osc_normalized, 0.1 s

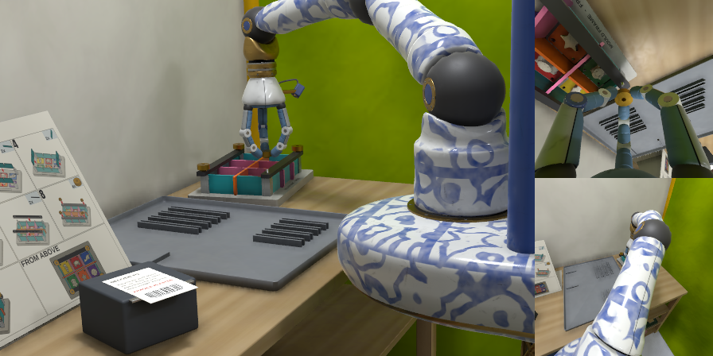R 555 -342 914, -5 7 -100, -52 85 9, 21, tips 0 -19 146, 16 9 146, -16 9 146. Base. Camera -246 1245 1286, 44 -87 -24, -90 -44 -4

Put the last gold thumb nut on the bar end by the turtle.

[-0.008, -0.016, -0.018, 0.000, 0.000, 0.000, 0.91, 0.000, 0.000, 0.000, 0.000, 0.000, 0.000, 0.000, 0.000, 0.000, 0.000, 0.000, 0.000]
